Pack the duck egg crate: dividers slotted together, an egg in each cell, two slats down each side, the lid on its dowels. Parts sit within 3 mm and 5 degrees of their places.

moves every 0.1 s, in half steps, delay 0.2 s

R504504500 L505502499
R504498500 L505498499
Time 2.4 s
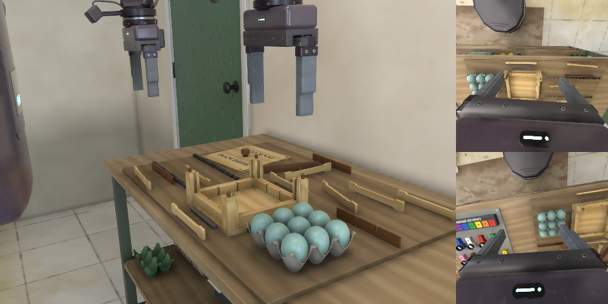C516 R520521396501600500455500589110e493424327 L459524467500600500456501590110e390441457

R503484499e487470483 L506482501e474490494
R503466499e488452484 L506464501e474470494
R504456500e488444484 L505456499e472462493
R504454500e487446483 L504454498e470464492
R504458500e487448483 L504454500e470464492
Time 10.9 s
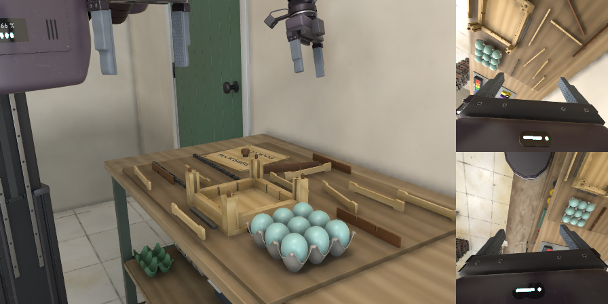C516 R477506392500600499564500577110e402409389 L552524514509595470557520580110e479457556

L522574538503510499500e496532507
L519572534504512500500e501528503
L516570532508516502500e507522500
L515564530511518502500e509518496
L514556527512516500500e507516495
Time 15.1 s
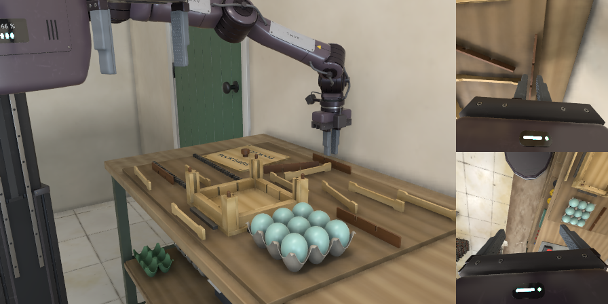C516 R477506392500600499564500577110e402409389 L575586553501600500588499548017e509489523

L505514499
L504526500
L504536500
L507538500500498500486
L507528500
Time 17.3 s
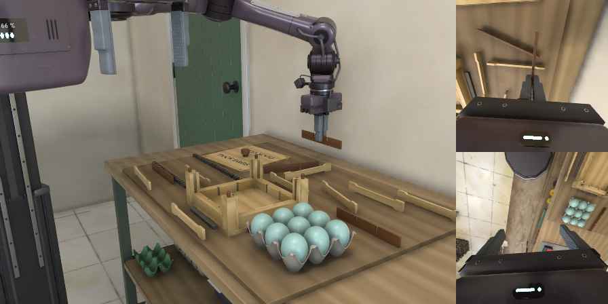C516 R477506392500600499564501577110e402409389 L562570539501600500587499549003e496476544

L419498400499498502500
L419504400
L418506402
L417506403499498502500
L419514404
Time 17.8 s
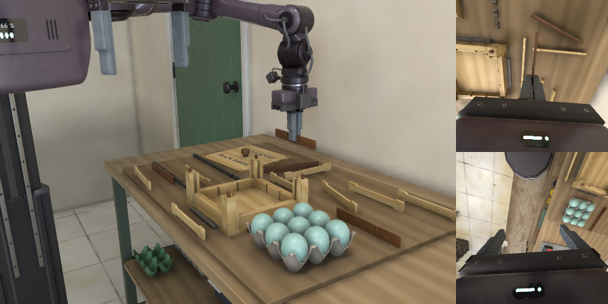C516 R477506392500600499564501577110e402409389 L540564513501600501587499549003e487476553

L424528407
L435548421
L453570442
L473570463
L488552484
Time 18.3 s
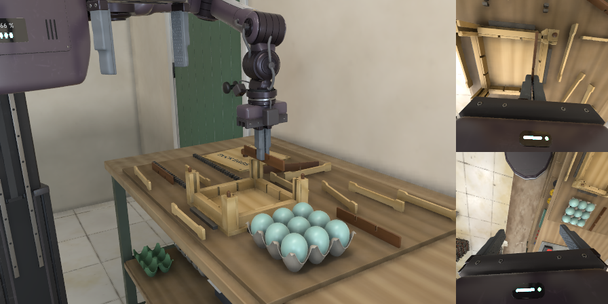C516 R477506392500600499564501577110e402409390 L519570489501600501587499550003e493476547

L496530495
L501512498
hold
hold
hold
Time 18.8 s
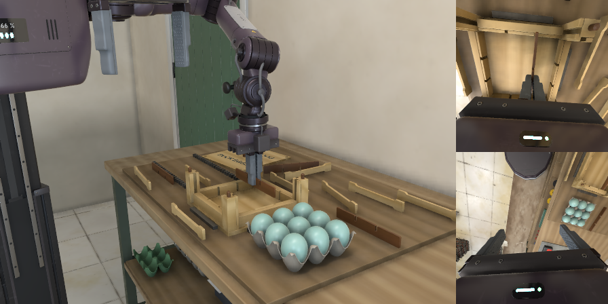C516 R477506392500600499564501577110e402409390 L515582484500600500587500550003e498477543

L502510497
L500516496500498500500
L500518496
L502518497
L501518498
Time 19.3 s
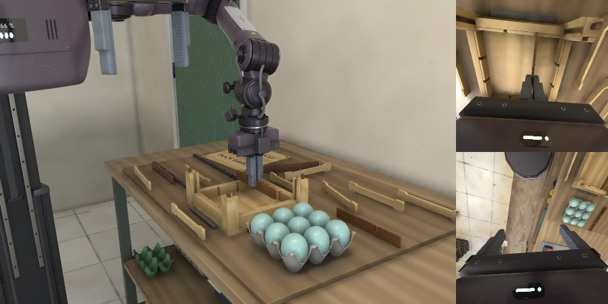C516 R477506392500600499564501577110e402409390 L515583484501600500586500550003e498478542

L501516498
L502512497
hold
hold
hold
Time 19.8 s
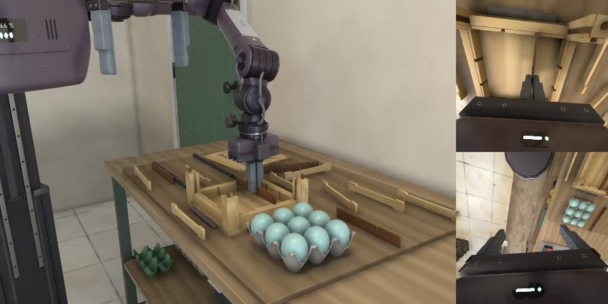C516 R477506392500600499564500577110e402409390 L515586484501600499586500551003e499478541

L502504497502500501500
L501502498502500501500
L499504497503500502500
L499506497503500502500
hold
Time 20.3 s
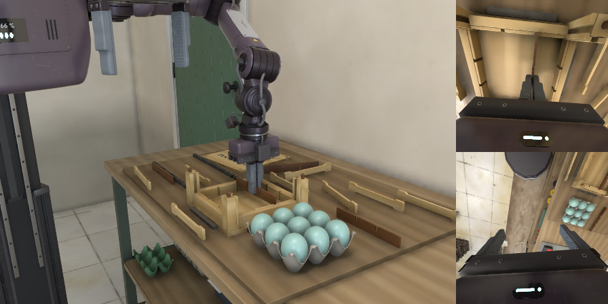C516 R477506392500600499564501577110e403409390 L515587484500600500586500550003e500479541

L501504498502500501500
hold
L502502497
hold
L502510497
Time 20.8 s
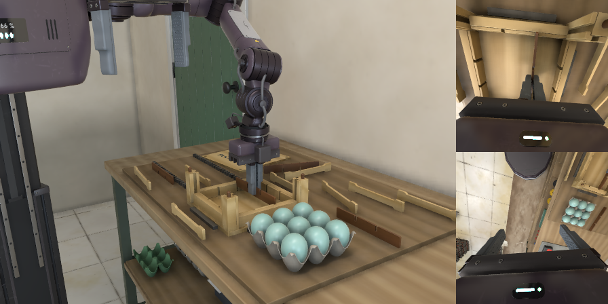C516 R477506392500600499564501577110e402409390 L515587484499600502586500550003e501479539

L501516498
L501518498
L502518497500500500511
L502514497
L501510498
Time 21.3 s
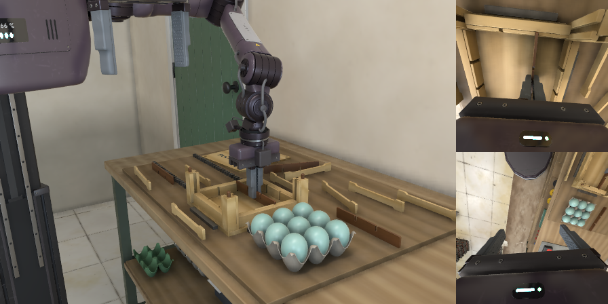C516 R477506392500600499564501577110e402409390 L515590484499600502586500550003e501480538

hold
hold
L500504496
hold
hold
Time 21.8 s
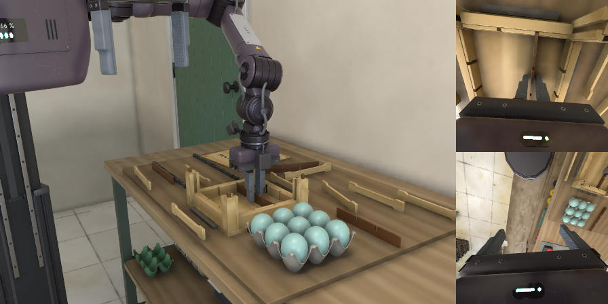C516 R477506392500600499564501577110e402409390 L515591484499600502586500550014e502480538

hold
hold
hold
L501504498
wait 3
L501488498
L502472497
L507450492
L518430485
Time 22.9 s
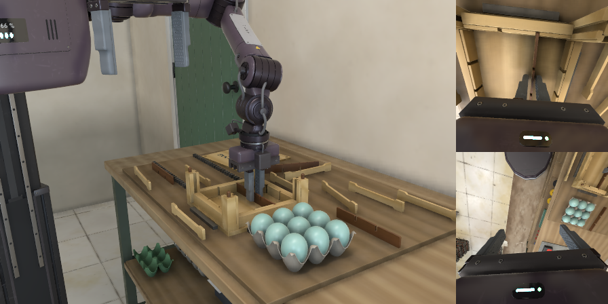C516 R477506392500600499564501577110e402409390 L515591484499600502586500550014e501480538

L539426472500500500500
L562436457e508482493
L586460444500500500500e526484467
L600484436e535488448
L602498432e536492435
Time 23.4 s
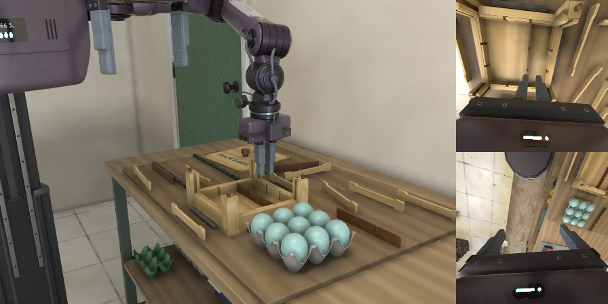C516 R477506392500600499564501577110e403409389 L523572479499600502586500550014e502476537

L603502430
L602514432498500499500
L603532435
L595556440499498497500
L585572445e505530404
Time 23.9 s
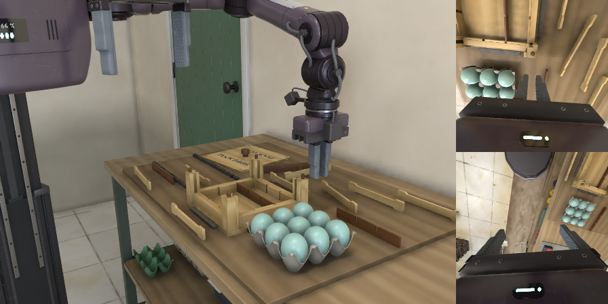C516 R477506392500600499564501577110e402409390 L550571460499600501586501550014e514476512

L564566461e499526423
L544546477499500497500e497520461
L523526492
hold
hold
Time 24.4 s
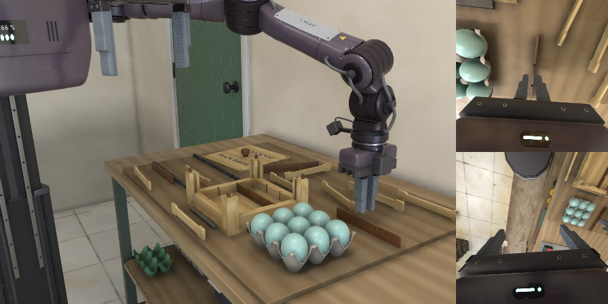C516 R477506392500600499564500577110e402409390 L569585448500600500586500551014e515486482

L506506497
hold
L506508494
L507518495
L507530495
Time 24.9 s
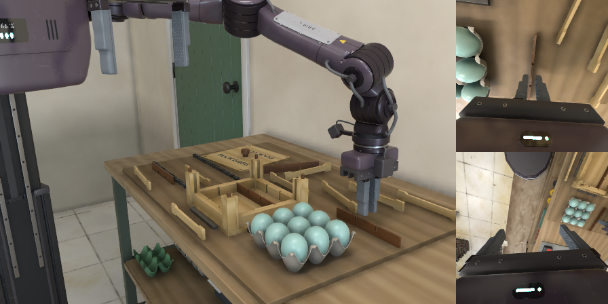C516 R477506392500600499564501577110e402409390 L570586448501600500586500551014e514486482

L506538497
L507540495502500501486
L509530496
L507520495
hold
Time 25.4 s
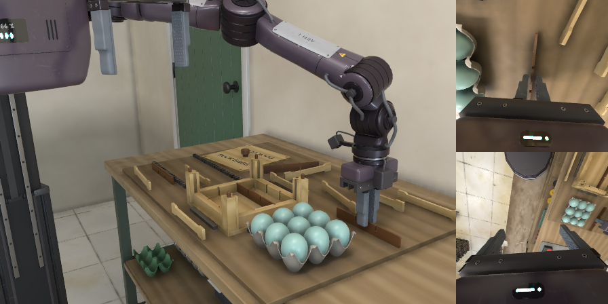C516 R477506392500600499564501577110e402409390 L570592448500600500586500551014e512491477

L506508497500500500500
hold
hold
hold
hold
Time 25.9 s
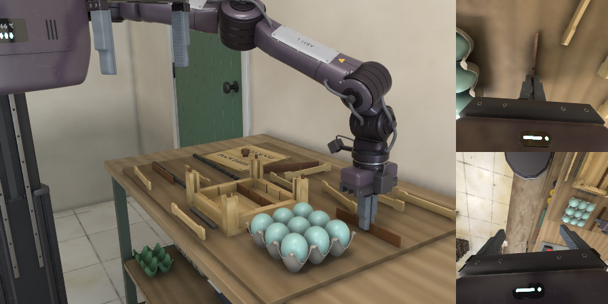C516 R477506392500600499564500577110e402409390 L570593448501600500586500551003e512492477

L509494496
L507476495
L506448497
L500428500
L484418504
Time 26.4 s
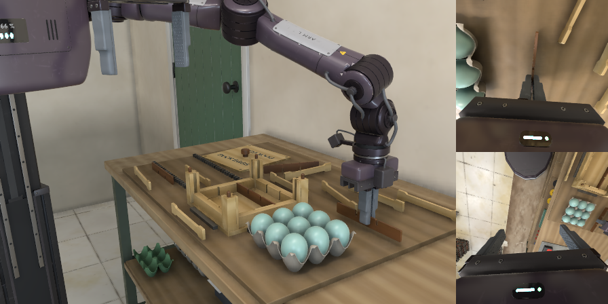C516 R477506392500600499564501577110e402409390 L570590448501600500586499551003e513490479

L462418513
L437430526e497440628
L412446536
L394472543
L387492543
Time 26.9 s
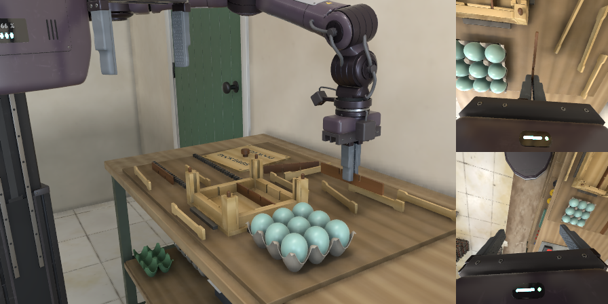C516 R477506392500600499564500577110e402409390 L559567453501600500586499551003e516475500

L387502543
L387508543
L386522545
L386538545
L398558540501502503500
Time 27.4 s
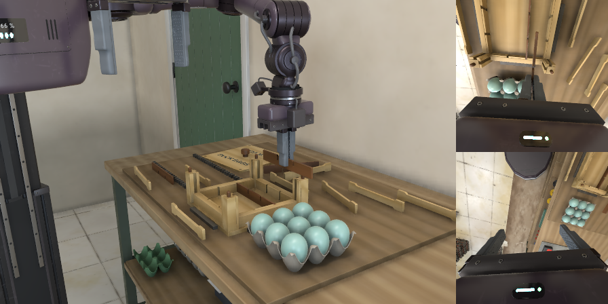C516 R477506392500600499564500577110e402409390 L528565466501600500586499551003e508474527

L413572535
L438564524
L463542511
L484522504
hold
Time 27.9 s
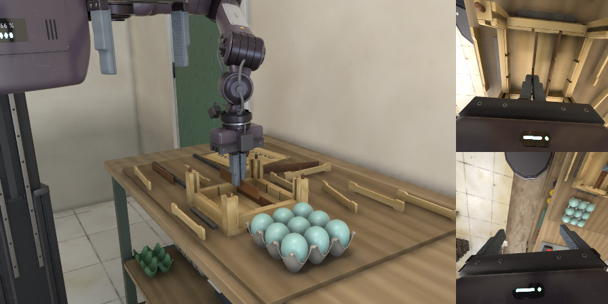C516 R477506392500600499564501577110e403409390 L504580477500600500586500550003e501478539

hold
hold
L501510498
L501516498
L502520497
L502520497
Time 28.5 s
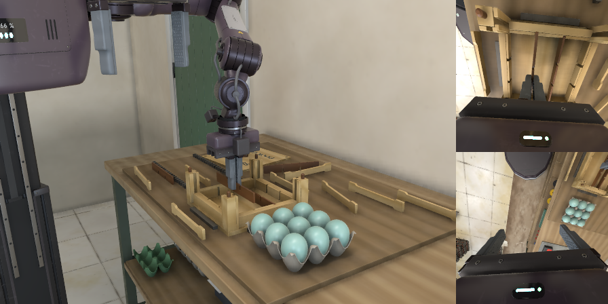C516 R477506392500600499564501577110e402409390 L503581477500600500586500550003e501478539

L502518497
L501516498
L501510498
hold
hold
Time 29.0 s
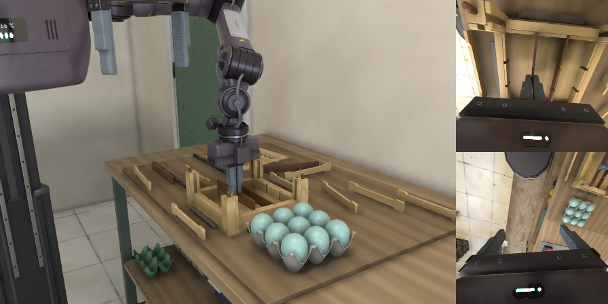C516 R477506392500600499564501577110e402409390 L503586477500600500587500550003e502479537

L500512496e493492512
L500520496
L502520497
L501520498500500500511
L501516498
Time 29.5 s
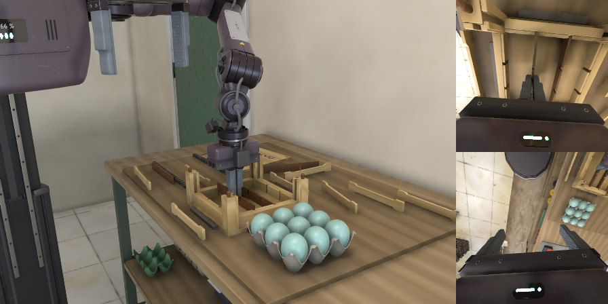C516 R477506392500600499564501577110e402409390 L503588477500600500586500550003e503479536

L501510498
L501506498
hold
hold
hold
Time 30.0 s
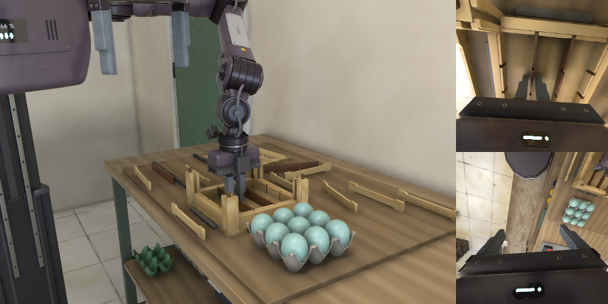C516 R477506392500600499564501577110e402409390 L503591477500600500586500550014e504480535

hold
L500488496
L501470498
L508448507500508500500
L516430521500520500500
L529428545502536501500
L544438567502554501500
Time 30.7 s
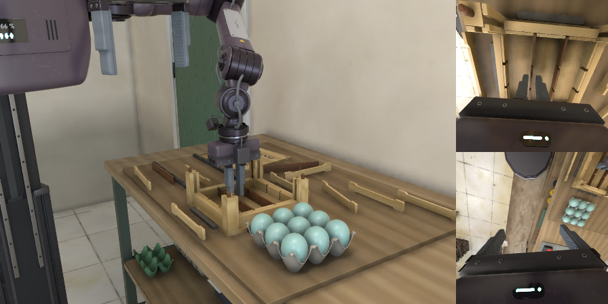C516 R477506392500600499564501577110e402409390 L504584478500600500588500548014e501478539

L554462582502568501500
L562484592502576501500
L565498598502580501500e421508551
L564502600500582500500e431508543
L563502599500584500500
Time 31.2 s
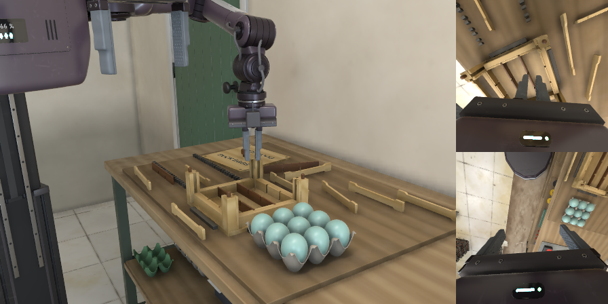C516 R477506392500600499564500577110e402409390 L514570495500600500600500504014e486476554

L564504600501584498500
L567514599501584498500
L567526599501584498500
L561550591501576498500
L553568580501566498500
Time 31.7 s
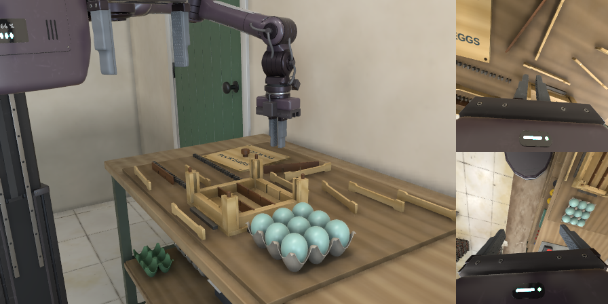C516 R477506392500600499564500577110e402409389 L534571526500600500568500427014e479476558

L540562558503550499500
L525542533503532499500
L511522513501516498500
hold
hold
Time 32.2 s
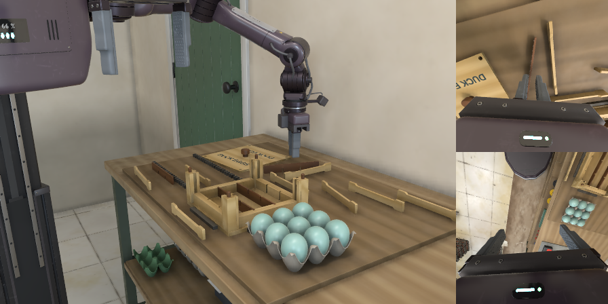C516 R477506392500600499564501577110e402409389 L546584545499600500522500403014e488476553

hold
hold
hold
L502504497
L502504497
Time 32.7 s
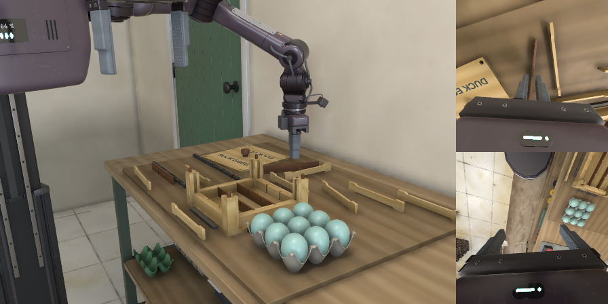C516 R477506392500600499564500577110e402409389 L547585547500600500518500402014e488476552

L502502497
hold
hold
L501514498
L501526498
L504534498
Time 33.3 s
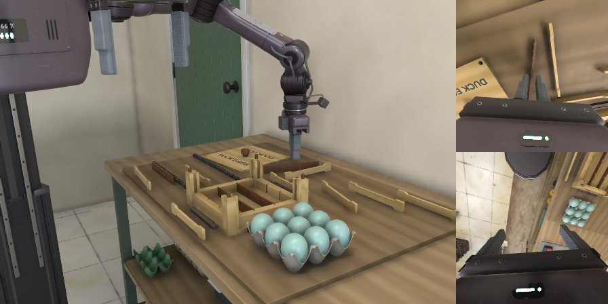C516 R477506392500600499564501577110e402409389 L547586546500600500518500402014e488476552

L504536498500500500486
L501526498
L501512498
L499506497
hold
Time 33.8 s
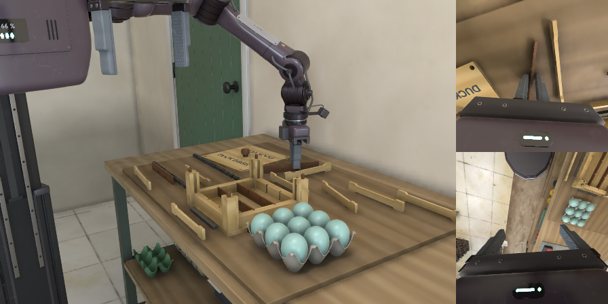C516 R477506392500600499564501577110e402409389 L547593546500600500518500402014e492477549

hold
hold
hold
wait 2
L501486498
L500466496
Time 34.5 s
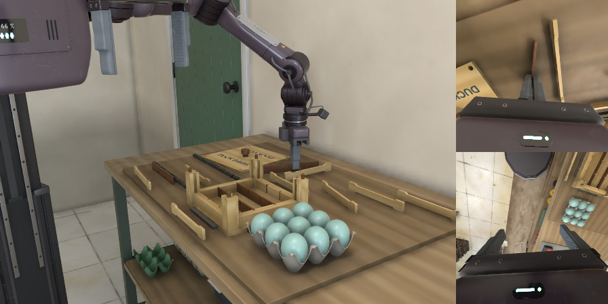C516 R477506392500600499564501577110e402409389 L547594546500600500518500402003e492477549

L493440484500498500500
L484420463499494502500e442492545
L472410433501490503500e441498542
L459414404502488501500e446496533
L453432387500486500500e463498525
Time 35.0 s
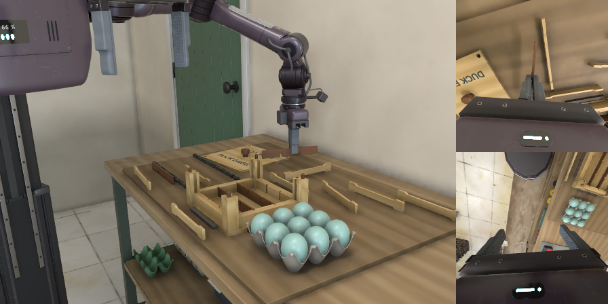C516 R477506392500600499564501577110e402410390 L545581543500600500521500402003e485476554

L449456378499484502500e480496514
L447480377501482503500e496496502
L447498377501482503500
L445516376499484502500
L446530378500484500500
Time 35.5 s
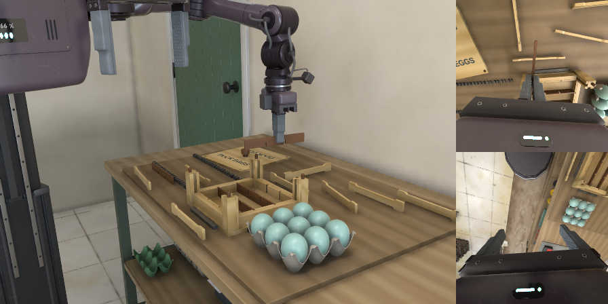C516 R477506392500600499564501577110e402409389 L532564513501600501534500406003e483475556

L450554387500484500500
L457574399497486501500
L469566426497490501500
L481546457500494500500
L493524480
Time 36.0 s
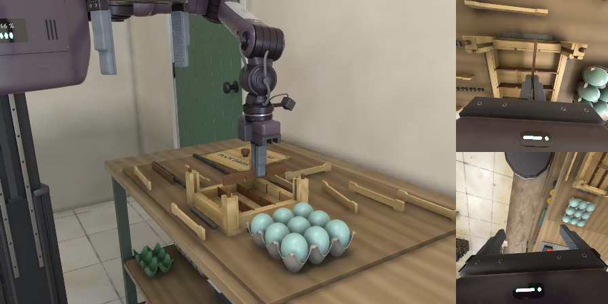C516 R477506392500600499564500577110e402409390 L516577480500600500548500412003e499477542

L499510495
hold
hold
L502508497
L502516497
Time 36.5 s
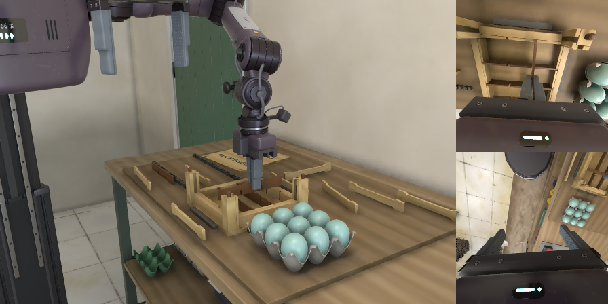C516 R477506392500600499564501577110e402409390 L514581476500600500550500413003e502479537

L501520498
L501520498
L501518498
L501516498
hold
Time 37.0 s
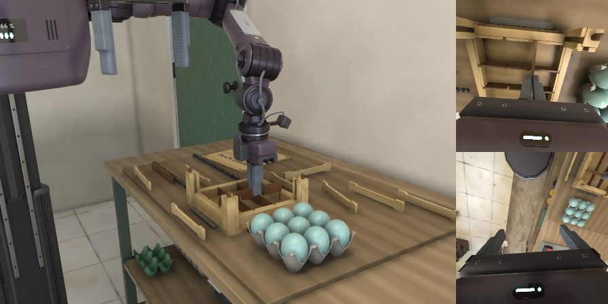C516 R477506392500600499564501577110e402409390 L515585476500600500550500413003e503480536

L502504497
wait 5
L501502498
hold
hold
L501510498
L499520497
L499522497
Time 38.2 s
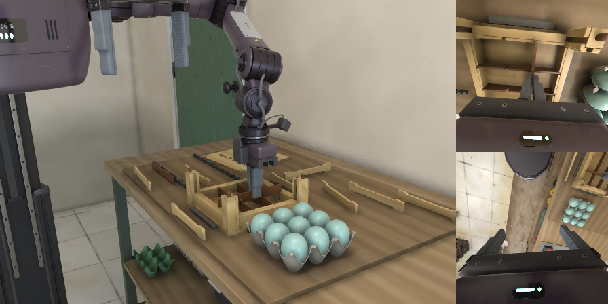C516 R477506392500600499564501577110e402409390 L515586476500600500550500413003e503481535

L501520498500500500511
L502516497
L501510498
L501506498
hold
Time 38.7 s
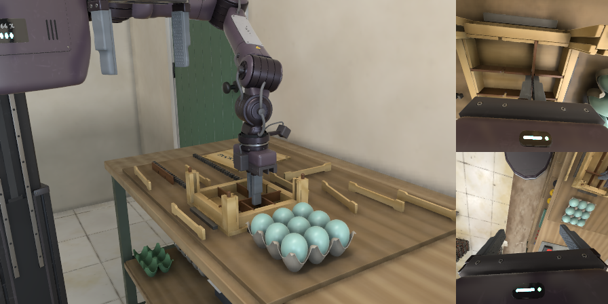C516 R477506392500600499564501577110e402409390 L515591476500600500550500413003e504482534

hold
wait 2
L502490497
L502474497
L499452497
L501434498
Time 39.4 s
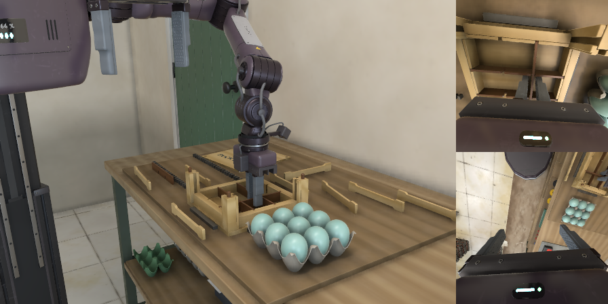C516 R477506392500600499564501577110e402409390 L515590476500600500550500413014e504482534

L501426498
L502430497
L502448497
L502468497
L502486497
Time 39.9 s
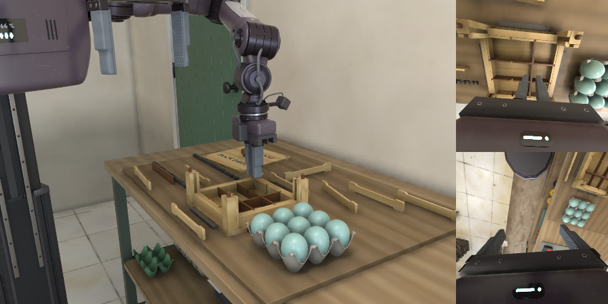C516 R477506392500600499564501577110e402409390 L514572477500600500550500413014e500478540

hold
hold
hold
B500499504
B500498511
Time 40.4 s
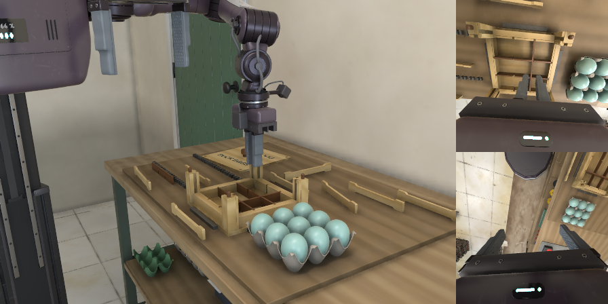C516 R477506392500600499564501577110e402409390 L515567476500600500550500413014e500477540

B501497520
B502495528
B502493535
B502492542
B503492549
